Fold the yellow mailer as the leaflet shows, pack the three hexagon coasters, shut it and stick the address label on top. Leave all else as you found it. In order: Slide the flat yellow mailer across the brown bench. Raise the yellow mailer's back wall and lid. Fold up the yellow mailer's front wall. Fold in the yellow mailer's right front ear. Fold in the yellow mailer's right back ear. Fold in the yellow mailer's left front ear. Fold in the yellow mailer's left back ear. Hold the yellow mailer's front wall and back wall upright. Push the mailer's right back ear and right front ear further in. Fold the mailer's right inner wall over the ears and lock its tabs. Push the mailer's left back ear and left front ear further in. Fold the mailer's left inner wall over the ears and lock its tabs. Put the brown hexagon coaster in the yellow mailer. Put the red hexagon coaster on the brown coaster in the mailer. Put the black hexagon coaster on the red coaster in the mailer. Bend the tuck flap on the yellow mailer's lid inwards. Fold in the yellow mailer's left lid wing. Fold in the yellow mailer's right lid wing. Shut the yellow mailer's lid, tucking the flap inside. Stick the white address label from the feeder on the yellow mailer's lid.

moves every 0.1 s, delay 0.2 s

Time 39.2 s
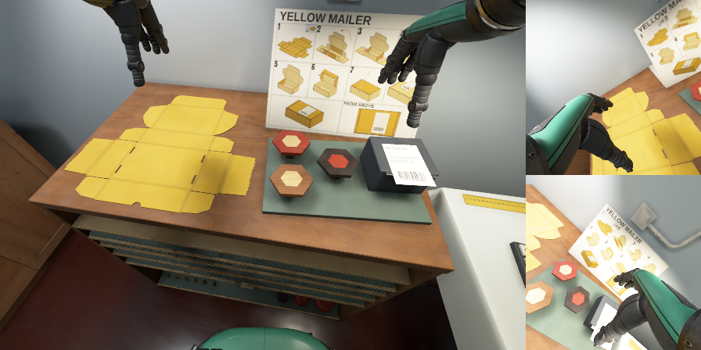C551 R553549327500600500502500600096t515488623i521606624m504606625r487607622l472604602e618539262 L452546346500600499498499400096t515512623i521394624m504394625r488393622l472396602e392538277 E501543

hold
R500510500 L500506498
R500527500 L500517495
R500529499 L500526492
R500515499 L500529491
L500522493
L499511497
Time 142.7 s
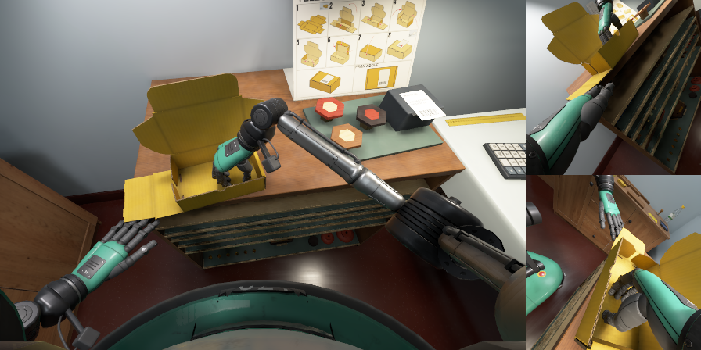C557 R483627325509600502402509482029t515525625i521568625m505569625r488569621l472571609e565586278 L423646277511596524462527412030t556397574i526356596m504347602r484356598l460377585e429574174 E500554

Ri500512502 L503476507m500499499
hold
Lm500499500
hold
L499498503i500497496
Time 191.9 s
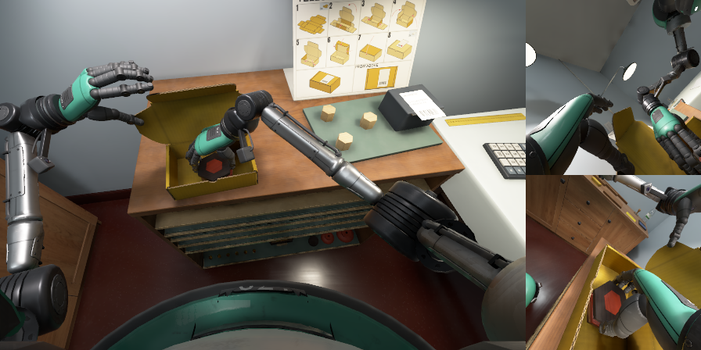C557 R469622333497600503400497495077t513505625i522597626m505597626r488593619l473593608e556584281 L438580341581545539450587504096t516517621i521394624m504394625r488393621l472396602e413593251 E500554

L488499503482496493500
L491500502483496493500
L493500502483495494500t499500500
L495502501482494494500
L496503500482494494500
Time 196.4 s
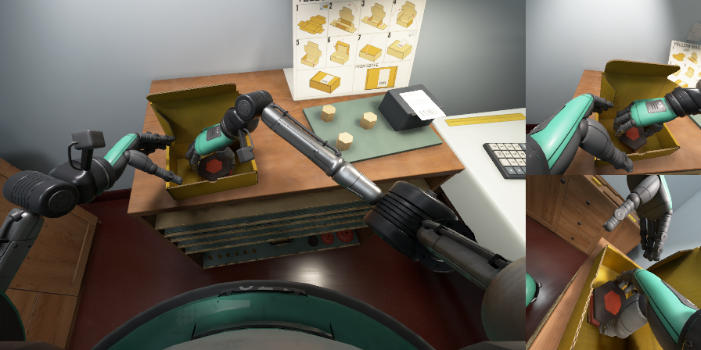C557 R469622333497600503400497495077t513505625i522597626m505597626r488592619l473593608e556584281 L449601319566571525535500407096t515512623i521396625m504394625r488393621l472396602e404586206 E500554

L490501498
hold
hold
hold
L499500501
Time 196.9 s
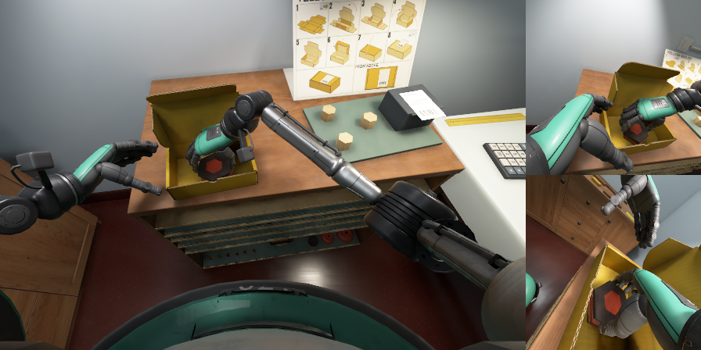C557 R469622333497600503400497495077t513505625i522597626m505597626r488592619l473593608e556584281 L441601315574563525532500405096t515512623i521394624m504394625r488393621l472396602e398576197 E500554

hold
hold
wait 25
R503510499t503531496i499482501m500489499r500498502 L499499497501503502500t500491502i500509502m500504500r500504500l500503502
R503508499t501507500i500496501m500497500r500499501 L498498492502507505500t500486502i500515502m500510500r500510500l500507504
R503506499t500499500i500501500m500501500r500501500l500501500 L498497488503510507500t500485501i500515501m500512500r500512500l500509505
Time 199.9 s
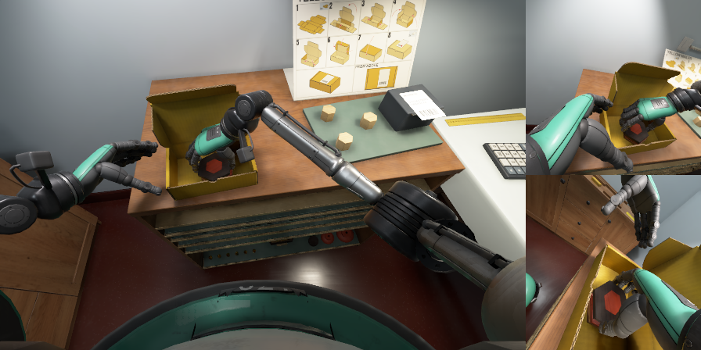C557 R469622333497600503400497495077t513505625i522597626m505597626r488592619l473593608e556584281 L441601315574563525531500405096t515512623i521394624m504394625r488393621l472396602e398576197 E500554

R503501499t500499500i500501500m500501500r500502500l500502499 L499496487503512508500t500489500i500511500m500512500r500512500l500509504
R503487498497499497500t500498500i500501500m500502500r500502500l500502499 L500496490503513509500t500491500i500510500m500512500r500512500l501510504
R505471498t500498500i500502500m500502500r500503501l500503499 L500497493503513510500t500490500i500504500m500512500r500512500l501508502
R511458497496502501500t501492500i500506499m500506500r500507501l500507497 L501498497503512509500t500495500i500504500m500506500r500505500l500508501
R520457496494507504500t502485498i499506499r500510502l499512494e521494504 L503499500503512509500t500497500i500504500m500505500r500505500
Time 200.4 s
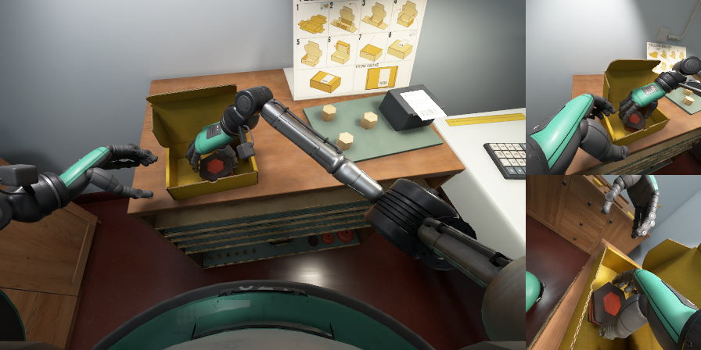C557 R470619332499600501400499495082t513502624i522599626m505600626r487594619l473592608e557584281 L441599308568572514512508401064t515493625i521415626m504412625r488412622l472409609e394569195 E500554

R527466497491511506500r500510501l500508496e531496500 L505499502503512509500t500501500i500500499m500501500r500503500l500503500
R530477498489513507500r500506501l499506497e531500494 L507499503503512509500t500489499i500505500m500504500l500502500
R532487499488514508500t501498500 L508499504503512509500t500500499i500501500m500502500
R533491501488515508500 L509499505503513510500t500492499i500506500m500503500
R534494502488514508500 L510499505503513510500t500504500i500499500m500501500
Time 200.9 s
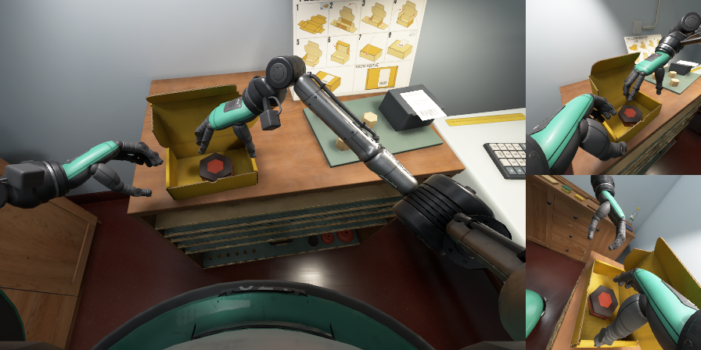C557 R483601329488598487402489514096t515487623i521605625m504606626r487607621l472604602e570582280 L443599309556583504486514402048t515483624i521420625m504419625r488419622l473417609e386565203 E500554

R535495502488514508500 L512499506504512509500i500499500
R535497502488514508500 L513500506504512509500m500499500
R535498503488514508500 L513500506503512509500
R532498504489514508500 L512499506503512509500
R528499504489514508500 L512499507503512509500e486474533
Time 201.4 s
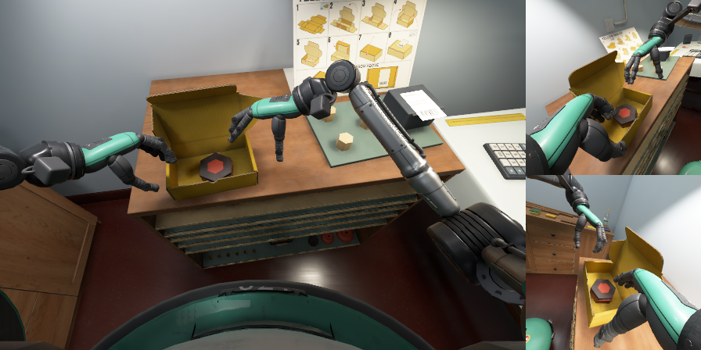C557 R499598330470592474410482539096t515488623i521605625m504606626r487607621l472605602e581586272 L448599311543590498464515408051t515486624i521420625m504420625r488419622l473417609e380560214 E500554

R522500504489513508500 L511501508503512509500
R517502504489512508500 L510502509503511508500e492473534
R514502506490512508500 L509503510503510508500e499497525
R512502507490512507500 L509504511504510508500e507522520
R510503509489513507500 L512506512504511508500e513537519
